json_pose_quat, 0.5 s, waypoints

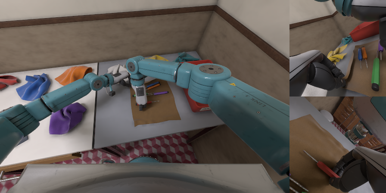R 444 15 18, 17 4 -99, -98 -12 -17, 10, tips 15 35 124, 21 59 125, 4 60 125. L 569 85 29, 13 -39 -91, -77 54 -34, 0, tips 15 -39 125, 21 -52 126, 5 -49 126. Base. Head 0 57. Camera 144 0 554, 54 0 -84, 0 -100 0
{"right": {"position": [0.444, 0.015, 0.018], "rotation": [0.070, -0.747, 0.659, -0.050], "gripper": 0.010, "thumb": [0.015, 0.035, 0.124], "index": [0.021, 0.059, 0.125], "middle": [0.004, 0.060, 0.125]}, "left": {"position": [0.569, 0.085, 0.029], "rotation": [0.026, 0.431, -0.877, 0.208], "gripper": 0.000, "thumb": [0.015, -0.039, 0.125], "index": [0.021, -0.052, 0.126], "middle": [0.005, -0.049, 0.126]}, "base": [0.000, 0.000, 0.000], "head": [0.000, 1.000]}

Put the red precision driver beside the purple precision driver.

{"right": {"position": [0.444, 0.015, 0.019], "rotation": [0.071, -0.746, 0.660, -0.051], "gripper": 0.012, "thumb": [0.015, 0.034, 0.124], "index": [0.021, 0.060, 0.125], "middle": [0.004, 0.062, 0.125]}, "left": {"thumb": [0.016, -0.052, 0.120], "index": [0.020, -0.041, 0.122], "middle": [0.005, -0.044, 0.124]}}
